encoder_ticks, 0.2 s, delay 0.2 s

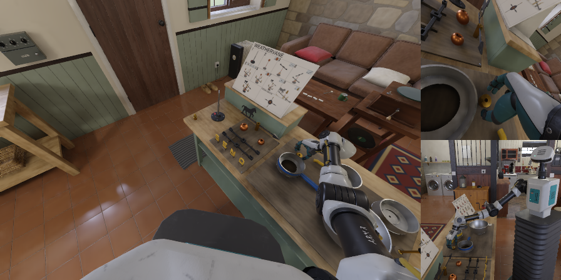R joints 41 24 42 43 -57 -45, 592 -424 44, 0 0 -100, 95 33 0, 46, tips 15 16 125, 24 77 125, 6 77 126, -10 40 66, -21 39 60. Torso joints 397. Base. Camera 73 8 733, 61 11 -79, 17 -99 -1
2518,2322,2528,2540,1399,1534,46,15,16,125,24,77,125,6,77,126,-10,40,66,-21,39,60,397,0,0,2048

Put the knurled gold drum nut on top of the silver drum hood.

2540,2315,2460,2551,1434,1494,46,15,16,125,24,77,125,6,77,126,-10,40,66,-21,39,59,397,0,0,2048
